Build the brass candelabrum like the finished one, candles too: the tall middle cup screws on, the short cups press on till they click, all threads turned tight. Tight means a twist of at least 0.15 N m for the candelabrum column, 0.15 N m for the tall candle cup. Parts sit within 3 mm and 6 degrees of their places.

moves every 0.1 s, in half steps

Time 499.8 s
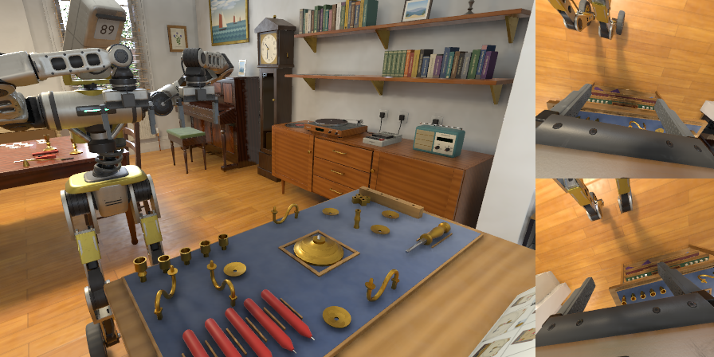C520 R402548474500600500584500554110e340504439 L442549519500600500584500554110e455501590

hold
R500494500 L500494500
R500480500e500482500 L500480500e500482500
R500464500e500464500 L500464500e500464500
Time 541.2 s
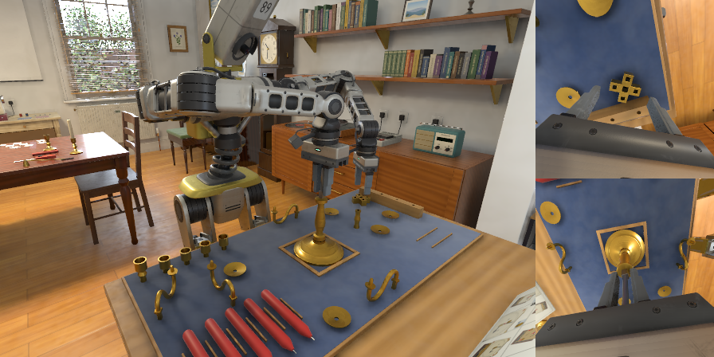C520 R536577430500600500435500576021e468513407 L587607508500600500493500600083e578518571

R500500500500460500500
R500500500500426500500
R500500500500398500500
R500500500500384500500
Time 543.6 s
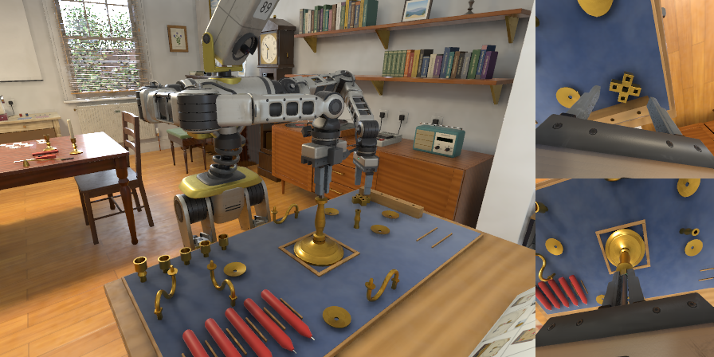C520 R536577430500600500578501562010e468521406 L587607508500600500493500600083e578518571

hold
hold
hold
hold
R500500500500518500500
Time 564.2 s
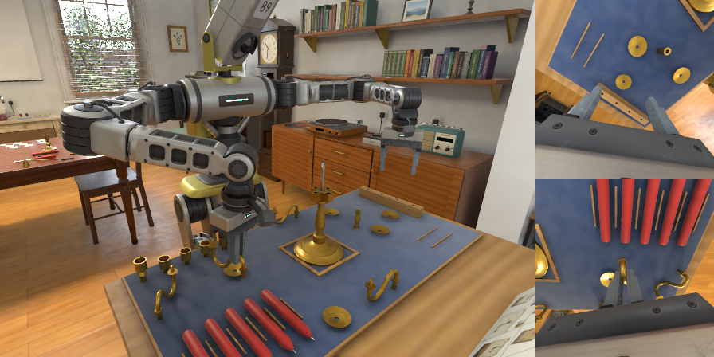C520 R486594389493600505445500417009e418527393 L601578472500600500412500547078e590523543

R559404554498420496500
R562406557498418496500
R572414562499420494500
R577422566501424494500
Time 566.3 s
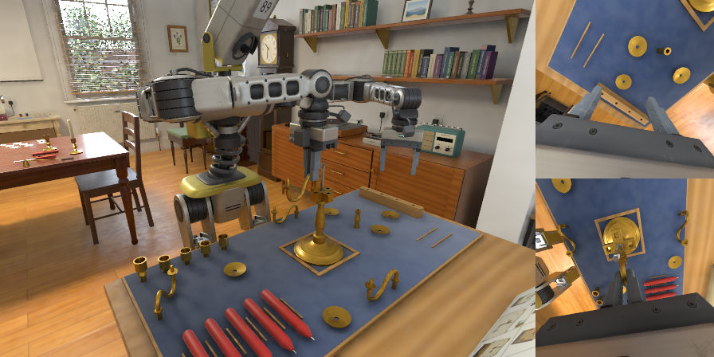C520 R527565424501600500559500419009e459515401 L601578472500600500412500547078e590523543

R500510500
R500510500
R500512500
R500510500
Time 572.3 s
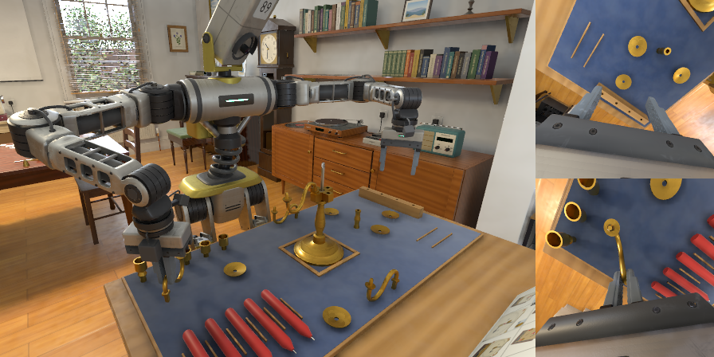C520 R451601379501599511599501487009e386531403 L601578472500600500412500547078e590523543

R580446563498516500500e534484479
R587444574500516500500
R587444575500516500500
R586446577500514500500
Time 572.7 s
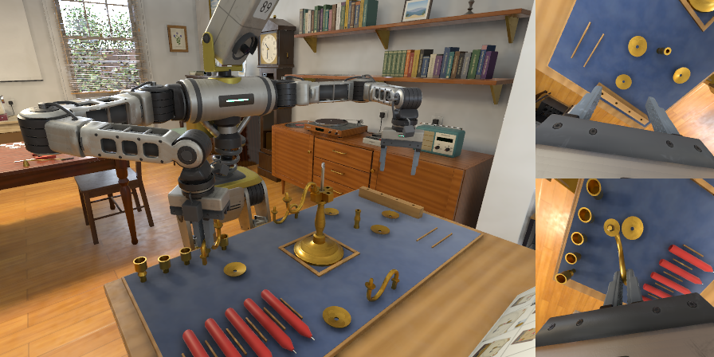C520 R470589395502600509597500476009e395528398 L601578472500600500412500547078e590523543

R586446579500516500500
R586448579500516500500
R586448579500516500500
R588448582500518500500e602472487 Le500500498
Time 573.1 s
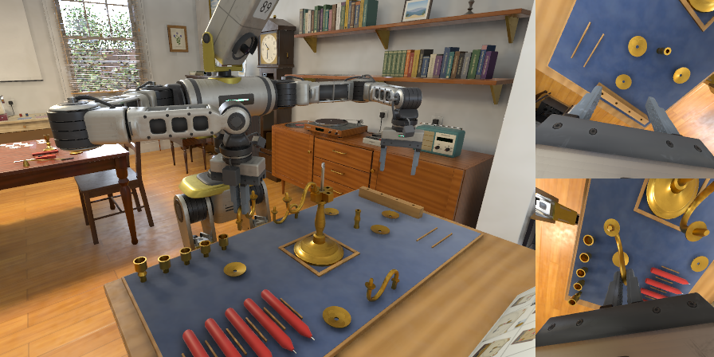C520 R486579409503600508594500467009e413525393 L601578472500600500412500547078e590523543

R588450582500518500500e609466495
R588452580500518500500 Le500500500
R588452578500520500500
R593452576498522500500
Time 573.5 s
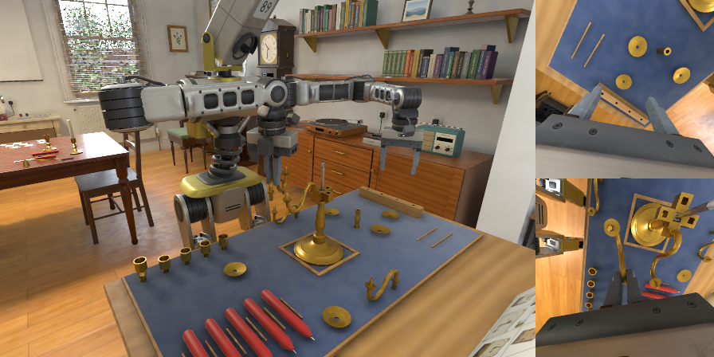C520 R505568426503600507589501454009e437517394 L601578472500600500412500547078e590522543

R597458575498524500500
R604460565498528500500 L500500500
R607466552498532500500
R608480521498536500500
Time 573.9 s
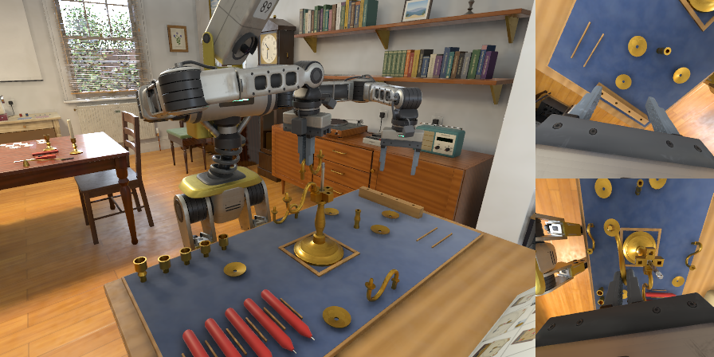C520 R529560441503600505575501434009e461511403 L601578472500600500412500547078e590523543

R601494493498536500500
R574510470498532500500
R544518464498524500500
R519514474500514498500
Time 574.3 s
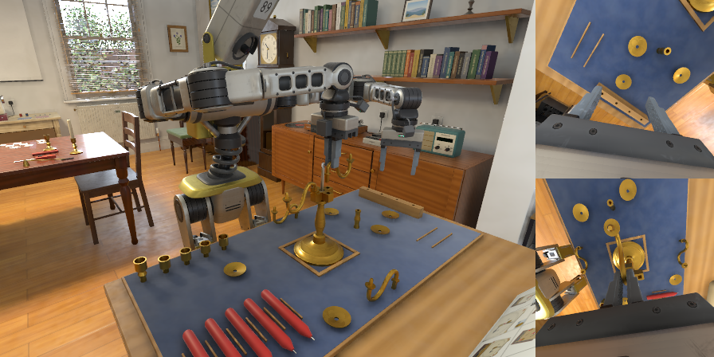C520 R543562436503600503560501420009e473511412 L601578472500600500412500547078e590523543

hold
hold
R500500500
hold
R500504498
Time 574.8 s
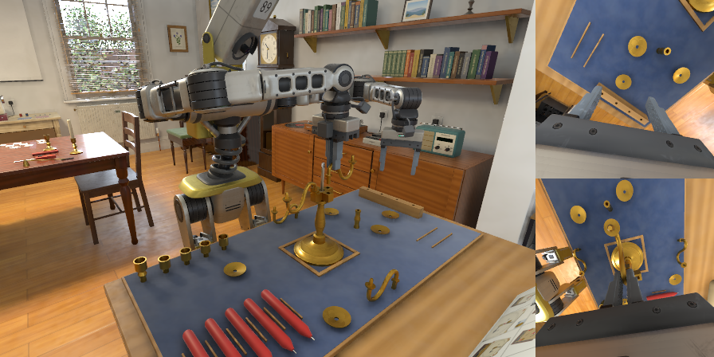C520 R543562436504600503559500420009e473512411 L601578472500600500412500547078e590523543

R500508500
R498508500
R498508500500502500500
R500508498
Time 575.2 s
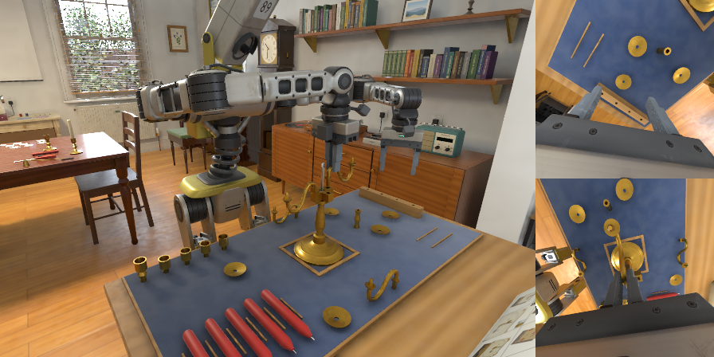C520 R543564436504600503559500419009e473513411 L601578472500600500412500547078e590523543

R500510500
R500510500
R500510500
R502510500
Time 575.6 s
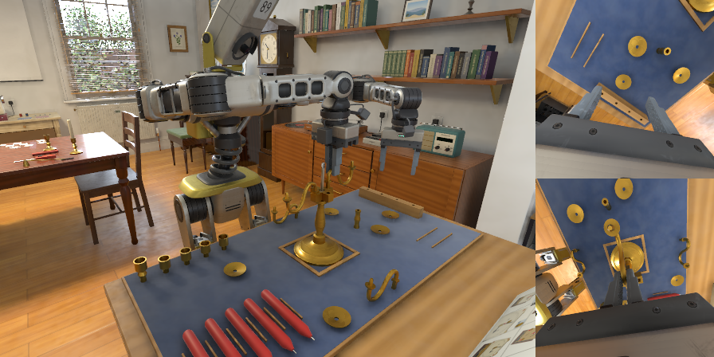C520 R543566435504600503559500419009e473514411 L601578472500600500412500547078e590523543

R500510500
R500510500
R500512500
R502512500
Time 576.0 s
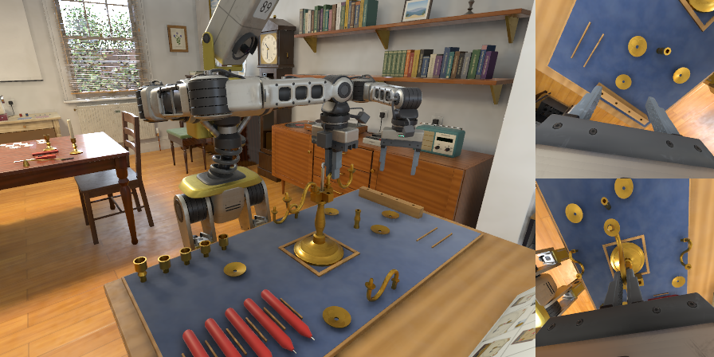C520 R543568435504600503559500419009e473515411 L601578472500600500412500547078e590523543

R502510500
hold
R500502500
hold
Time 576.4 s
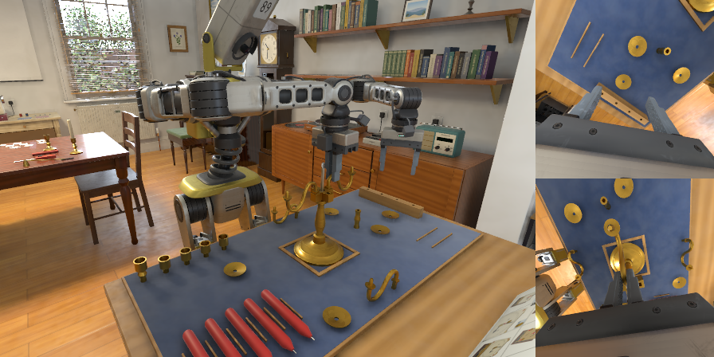C520 R543570436504600503559500419009e473516411 L601578472500600500412500547078e590523543

hold
R500500500500500500516
hold
hold
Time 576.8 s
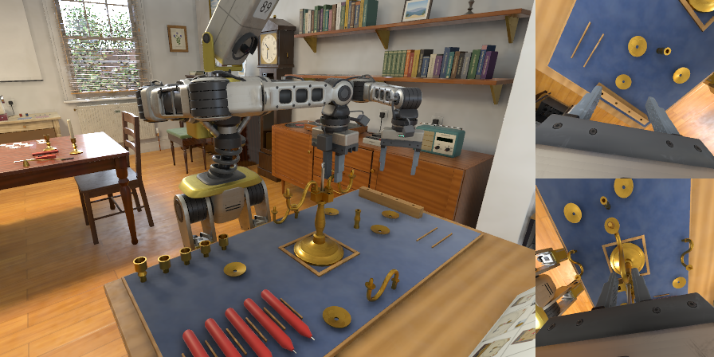C520 R543570436504600503559500419025e473516411 L601578472500600500412500547078e590523543

hold
hold
hold
hold
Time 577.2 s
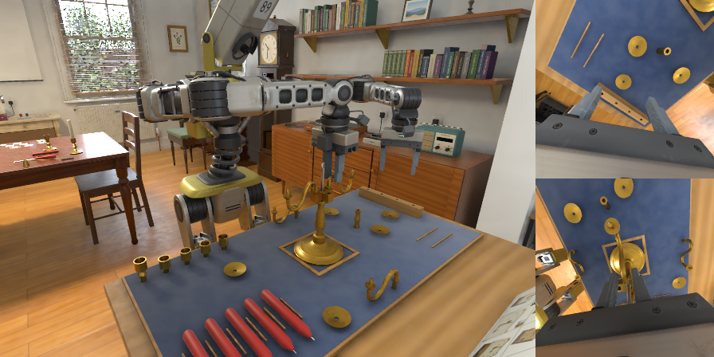C520 R543570436504600503559500419025e473516411 L601578472500600500412500547078e590523543

R498476500
R496454502
R490452521
R479468546500502500500
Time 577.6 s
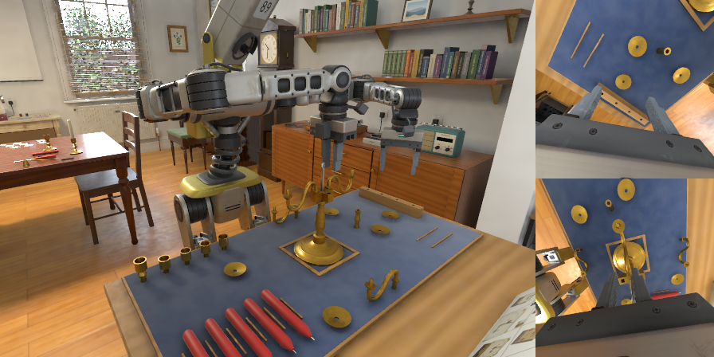C520 R542562439504600503559500419025e472512411 L601578472500600500412500547078e590523543

R462496574500504500500
R450522591500506498505
R446552595500506498500
R448574589
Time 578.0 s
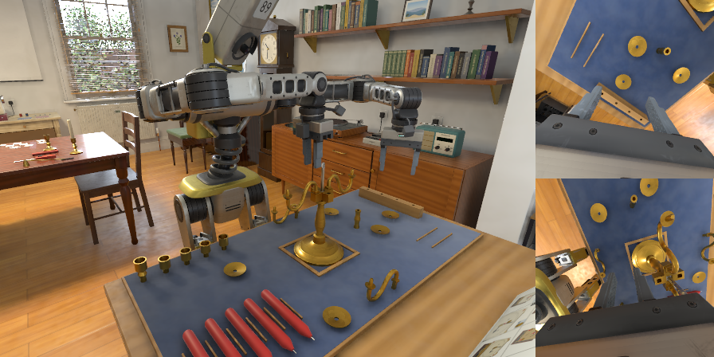C520 R531569457505600502555499417030e472512411 L601578472500600500412500547078e590523543

R455590584502504500500
R462598576502504500500
R469602569502504500500
R478600558
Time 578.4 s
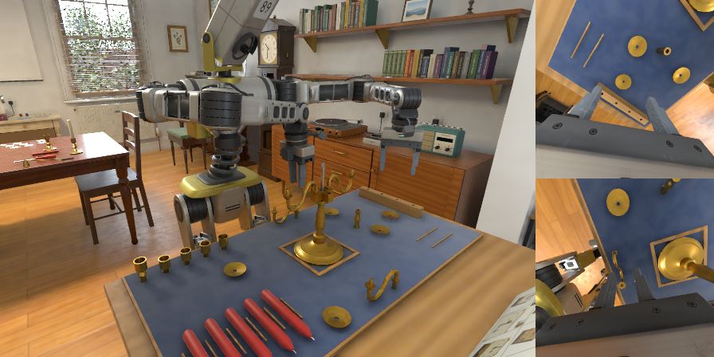C520 R524589473505600503553500415030e477521414 L601578472500600500412500547078e590523543

R486584539500502500500
R494562521
R497532508
R500510502
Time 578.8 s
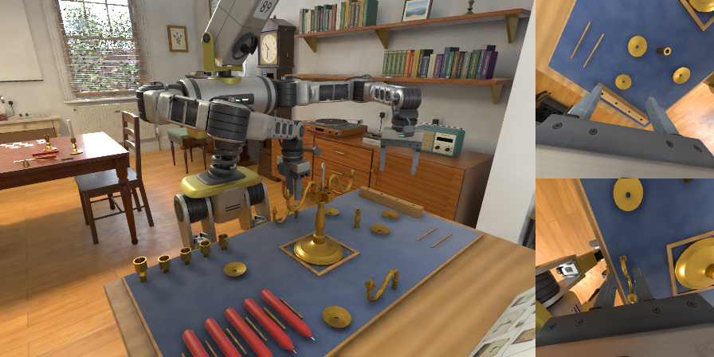C520 R522600477505600503553500415030e480528418 L601578472500600500412500547078e590523543

hold
hold
R500520500
R500538500
R500546502500498500500
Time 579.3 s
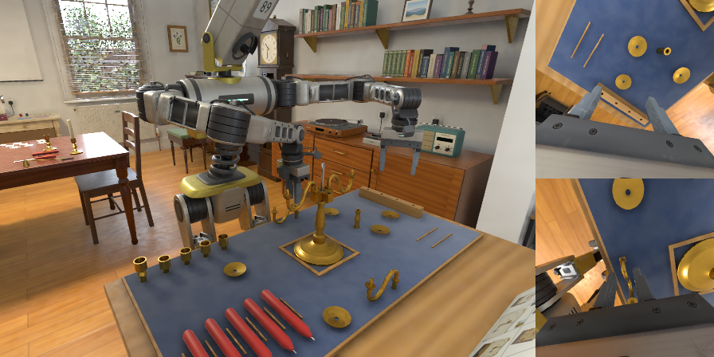C520 R522604477505600503553500415030e480531418 L601578472500600500412500547078e590523543

R500542502
R500528500
R500510500
hold
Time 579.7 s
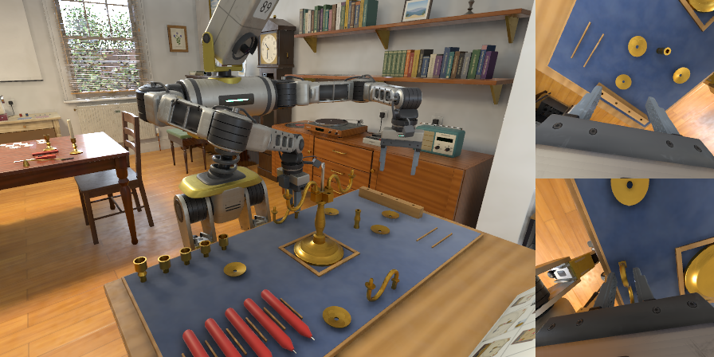C520 R522610477505600503553500415030e481534419 L601578472500600500412500547078e590523543

R500498500500500500470
hold
R500500500
hold
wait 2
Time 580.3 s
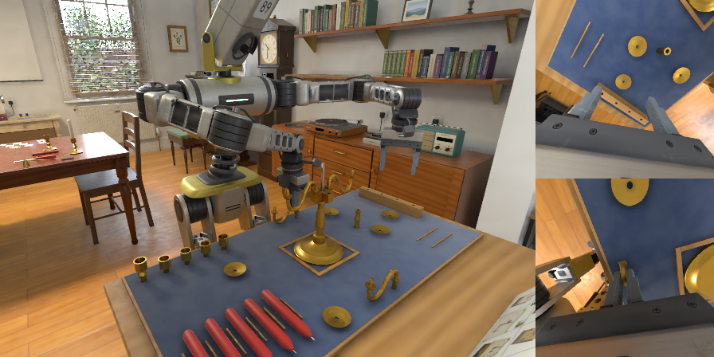C520 R522610477505600503553500415009e481534419 L601578472500600500412500547078e590523543

R500482500
R500460498500504500500
R501436492502524498500
R502420484502548496500
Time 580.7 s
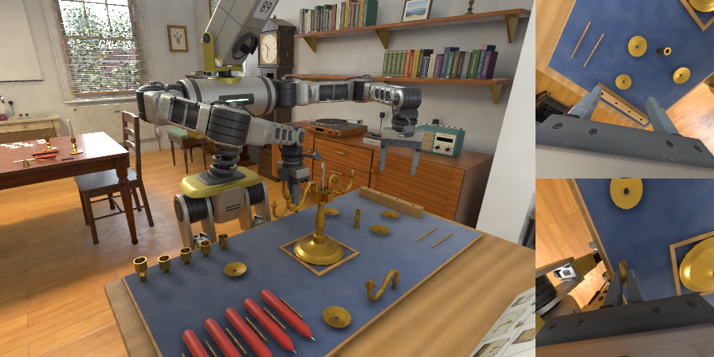C520 R522603477506600503547500412009e480530417 L601578472500600500412500547078e590523543

R505402474501566494500
R508390463501576494500
R511390451501580494500
R512398439500582496500
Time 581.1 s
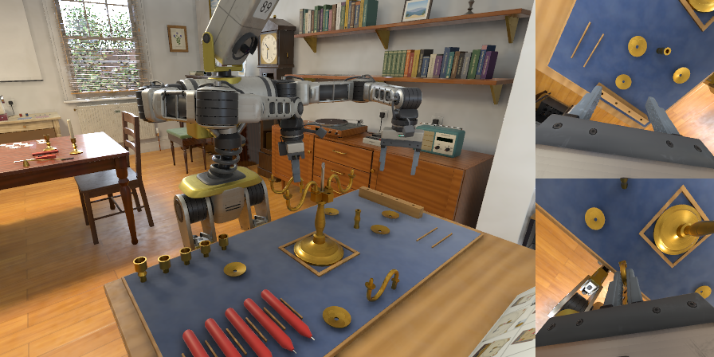C520 R524583471511599500504500400009e475519412 L601578472500600500412500547078e590523543

R514410423498582496500
R518422409497580494500
R521442400496576496500
R521462400496570496500
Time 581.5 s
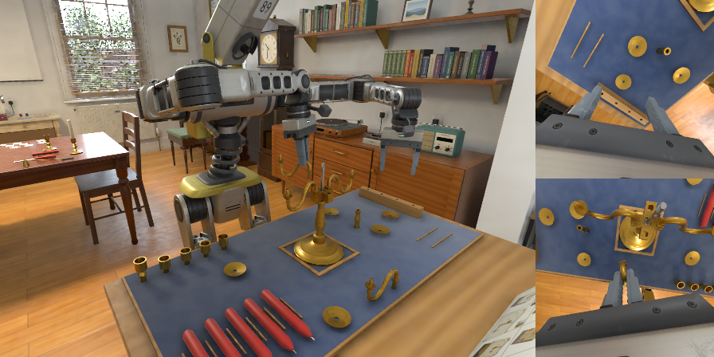C520 R528564451512599491441500419009e467509407 L601578472500600500412500547078e590523543

R517486417496556498500
R510500441496540498500
R505504470498520500500
hold
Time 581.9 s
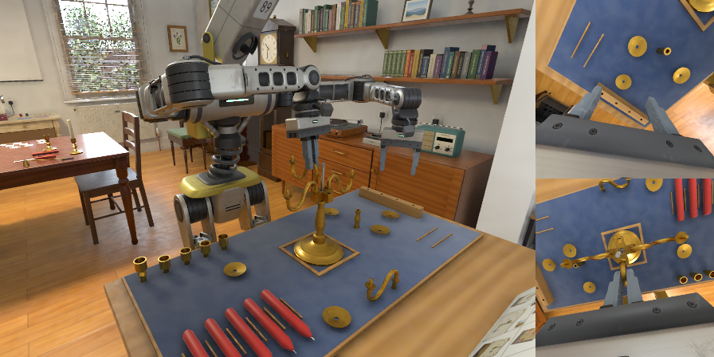C520 R530562437510598486419500441009e464508406 L601578472500600500412500547078e590523543

R500502500500500500500
hold
hold
R500502502
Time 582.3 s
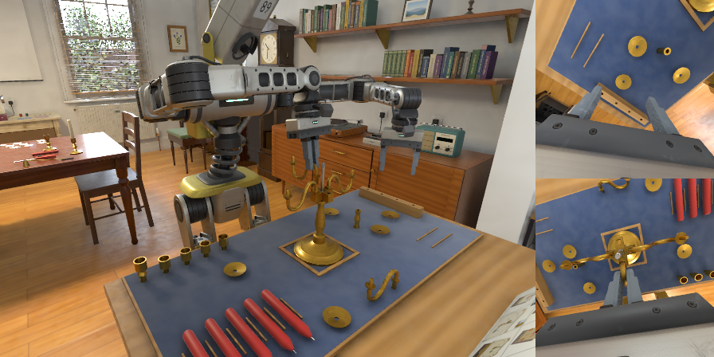C520 R530563437510598486419500441009e464508406 L601578472500600500412500547078e590523543

R500506502
R500508502
R500508502
R500508500
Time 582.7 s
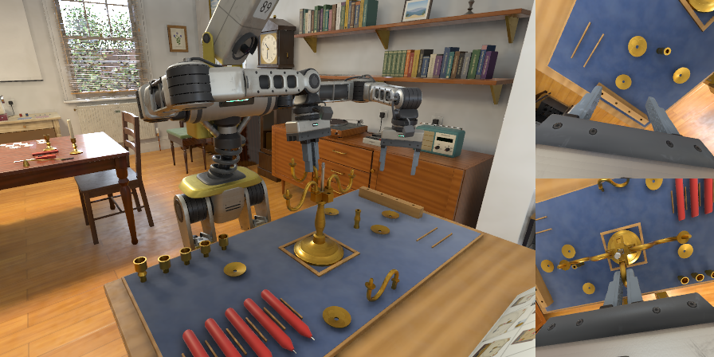C520 R530565438510598486419500441009e464509406 L601578472500600500412500547078e590523543

R500510500
R500510500
R500510500
R500510500
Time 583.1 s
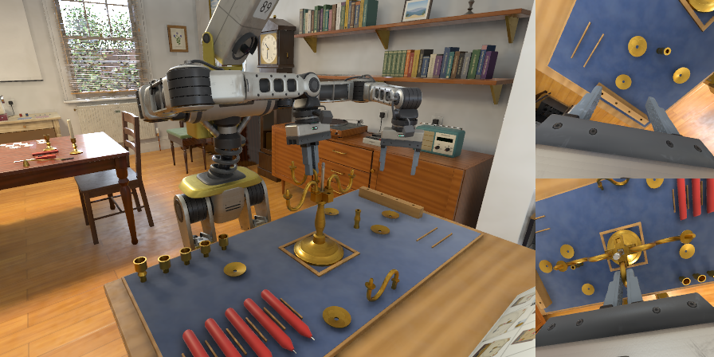C520 R530567438510598486419500441009e464510405 L601578472500600500412500547078e590523543

R500512500
R500512500
R500510500
R500510500
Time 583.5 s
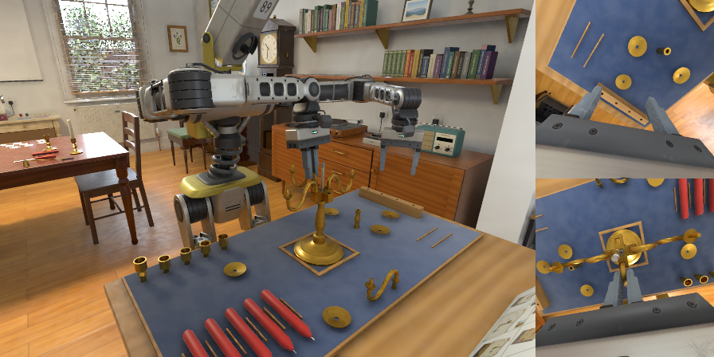C520 R530569438510598486419500441009e465512405 L601578472500600500412500547078e590523543

R500510500
hold
hold
R500502500500498500516
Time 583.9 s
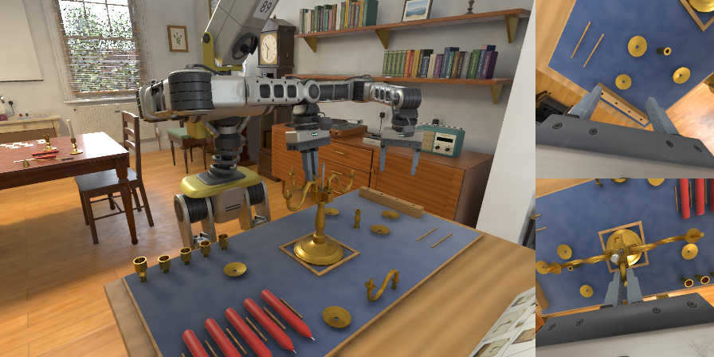C520 R530570438510598486419500441009e465512405 L601578472500600500412500547078e590523543

hold
hold
hold
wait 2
R498476504 L494498477498504500500
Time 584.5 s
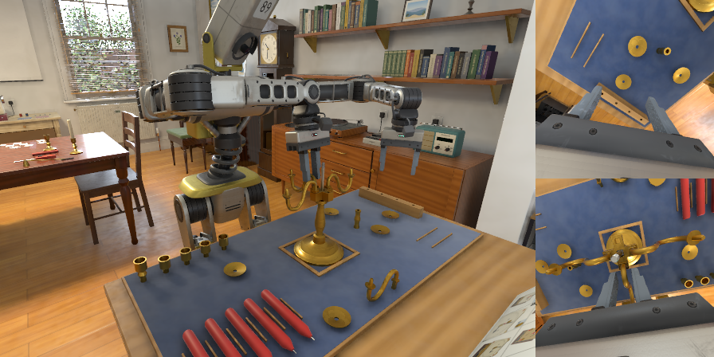C520 R530570438510598486420500440025e465512405 L601578472500600500412500547078e590523543

R493454505 L487496450496508500494
R481454492 L478500419494512499500
R463470474 L470508398492516501481
R443480450 L462516385488518501500e501498410
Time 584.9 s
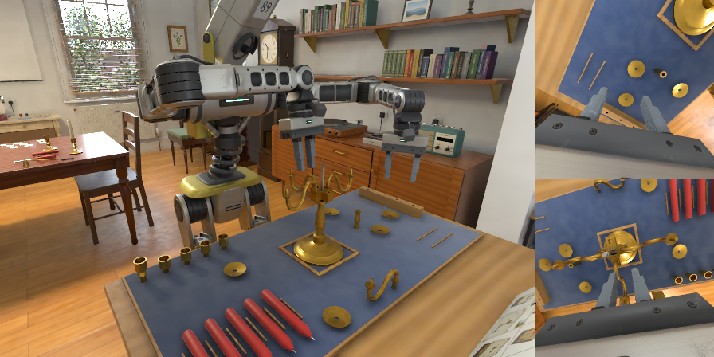C520 R524562435511598486420500440025e460508403 L596579454499600495417502555059e591523531

R429486434 L458520381486520501488
R421494425 L454524383484522502500
R420502419 L452530384484524502492
R422514415 L449534388484524502500
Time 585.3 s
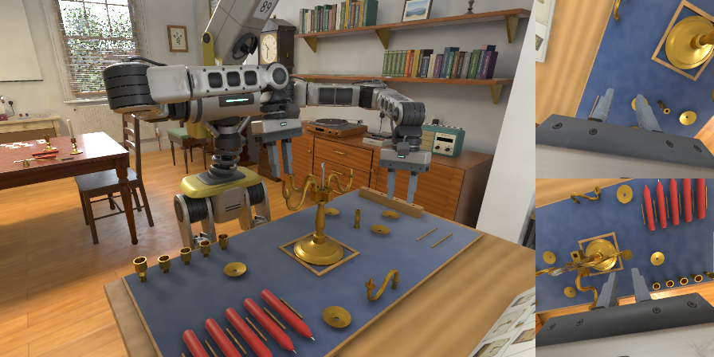C520 R508561418511598486420500440025e440509395 L586585429496599485427508568039e589525512

R425524414 L447536388483524504500
R429532414e402520492 L449538390485522504500
R431536412 L449540390485522504500
R435540413 L451542394485520504500
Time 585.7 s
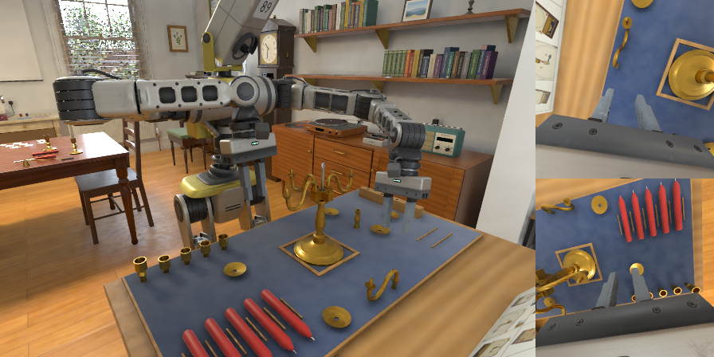C520 R493568400511598486420500440025e418514393 L575593406489597476438512578039e582531493

R437542413 L456540403487518505500
R438540417 L468536426492516503500
R444536424 L479530452494512501500
R456528441 L492518477
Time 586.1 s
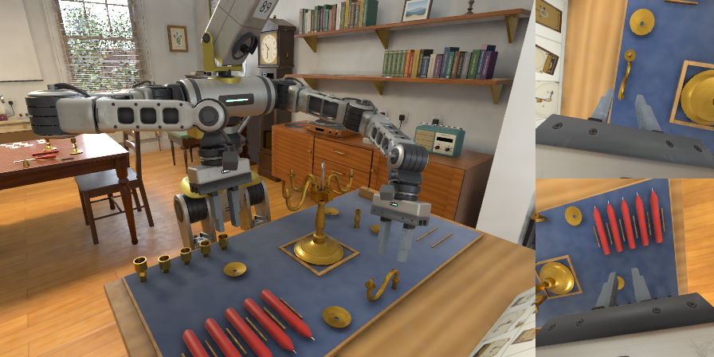C520 R480576383511598486420500440025e403520395 L568600392484595472446515583039e571537479

R468518458 L499506492498502500500
R484508478
hold
R500500500
hold
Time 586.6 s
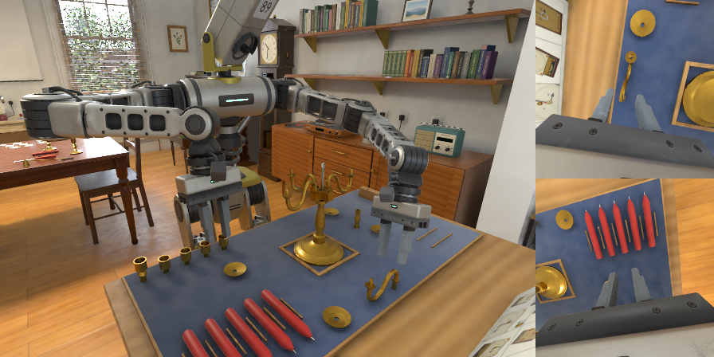C520 R477578379511598486420500440025e400521396 L568600391485595472447516583039e570537478

L500502500
L502520500
L502538500
L500546498
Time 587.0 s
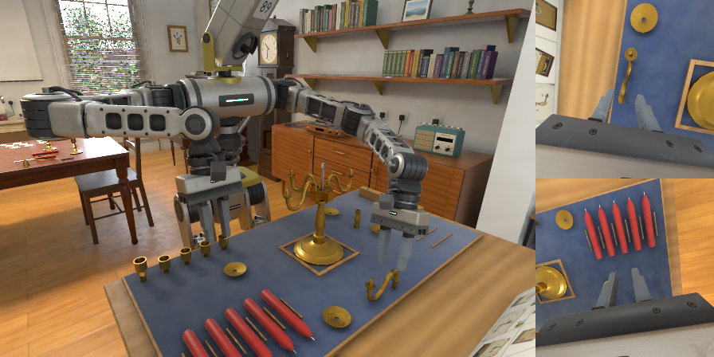C520 R477578379510598485420500440025e400521396 L568604391484595472447516583039e569539477

L500542498500502500500
L500528500
hold
hold
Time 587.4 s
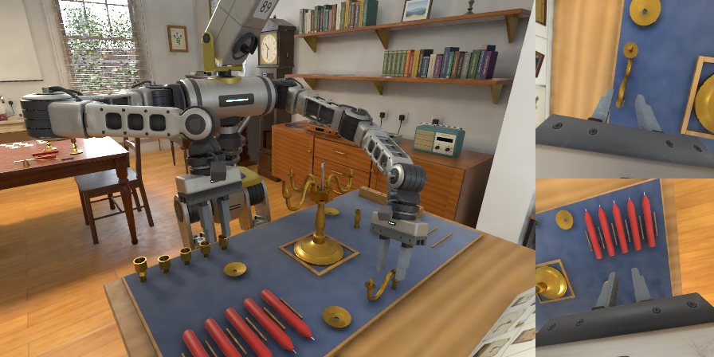C520 R477578379510598485420500440025e400521396 L568610391484595472447516584039e566542476

L500498500500500500462
hold
hold
hold
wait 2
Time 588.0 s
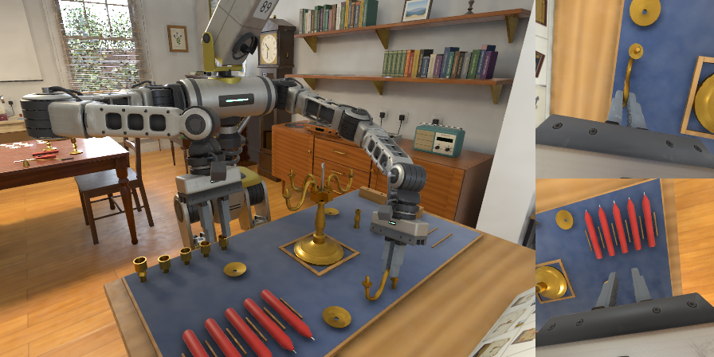C520 R477578379511598485420500440025e400521396 L568610391484595472447516584009e566542476

L500480500
L500458500500496500500
L495434506502478500500
L491418511504458502500
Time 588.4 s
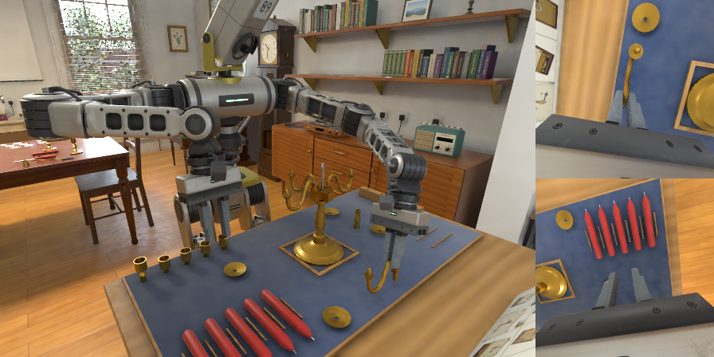C520 R477578379510598485420500440025e400521396 L568603392486595472442515580009e570538478

L486402521504444502500
L479396526506438505500
L472396533506432505500
L468400539505428507500
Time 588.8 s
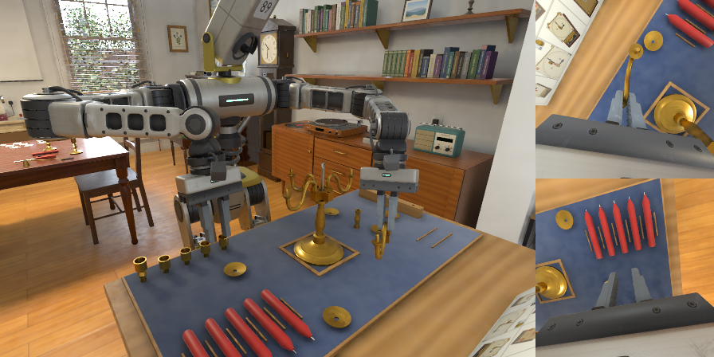C520 R477578379511598485420500440025e400521396 L564581397497596471413512548009e576526484

L465410545505426507500e510438517
L459422548505424509500e504440515
L452436555505424509500
L445450561503424508500
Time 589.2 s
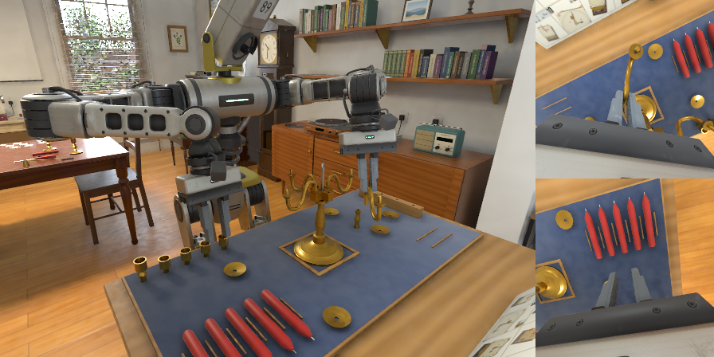C520 R477578379510598486420500440025e400521396 L555564407507597475400506496009e578513488

L441470564501426508500
L439486564501430508500
L450502551501444508500
L466512533499458506500
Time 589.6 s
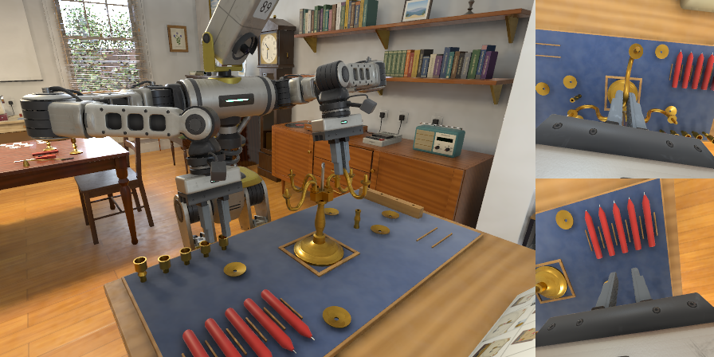C520 R477578379511598485420500440025e400521396 L544560420513597481414502449009e578509490

L482512514500476504500
hold
L498500500
hold
L500500500
